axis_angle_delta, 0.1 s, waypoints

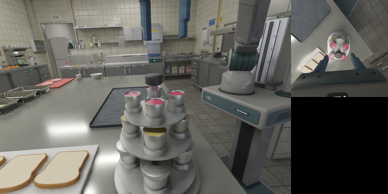R 589 235 1197, 1 1 -100, -60 80 1, 70. Camera 728 522 1170, -29 -90 -33, -95 32 -5

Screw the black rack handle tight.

position: 0.1 0.0 -0.1; rotation: -0.16 0.44 -0.88 0.7
